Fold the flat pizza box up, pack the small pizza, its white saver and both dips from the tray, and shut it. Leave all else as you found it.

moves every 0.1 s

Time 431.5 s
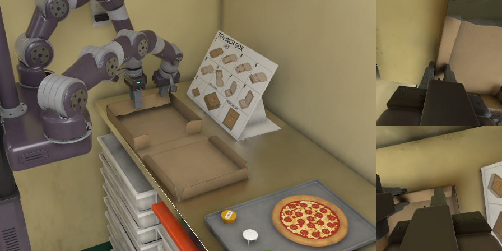C530 R470715687479589541588500547000e453634609 L447720675502600499547499412027e422601659

R500504500
hold
R500504500
L497514502501500501490
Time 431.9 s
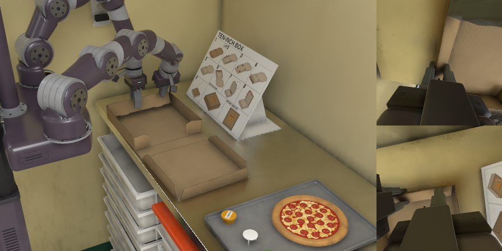C530 R470715687479589541588500547000e453634609 L447720675501600500547499412024e422601659

hold
hold
hold
hold
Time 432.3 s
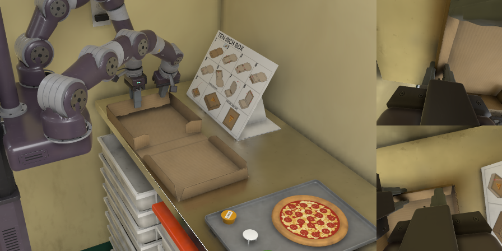C530 R470715687479589541588500547000e453634609 L447720675501600500547500412023e422601659

L498513501500500501490
hold
hold
hold
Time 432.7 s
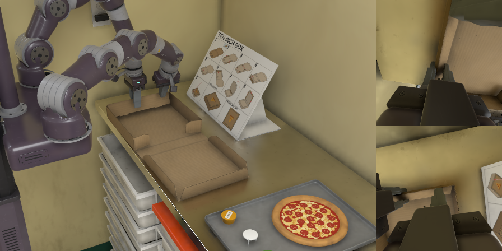C530 R470715687479589541588500547000e453634609 L446720676501600500547500412021e422601659

L498513500500500501490
hold
hold
R500507500 L497510501
